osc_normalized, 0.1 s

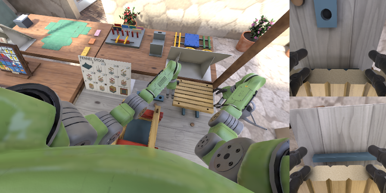R 522 -438 130, 2 17 -99, -100 3 -1, 100, tips 18 -58 146, 18 58 147, -18 58 147, -18 -58 146. L 531 -108 124, 0 -18 -98, 100 -3 1, 100, tips 19 58 146, 18 -58 147, -18 -58 147, -18 58 147. Base. Camera 97 10 842, 43 9 -90, 20 -98 0

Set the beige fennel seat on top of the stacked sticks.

[-0.007, 0.047, 0.113, -0.004, -0.002, -0.018, -0.58, 0.000, 0.000, 0.000, 0.000, 0.000, 0.000, 0.000, 0.000, 0.000, 0.000, 0.000, 0.000, 0.008, 0.044, 0.112, -0.004, 0.004, -0.010, -0.59, 0.000, 0.000, 0.000, 0.000, 0.000, 0.000, 0.000, 0.000, 0.000, 0.000, 0.000, 0.000, 0.000, 0.000, 0.000]
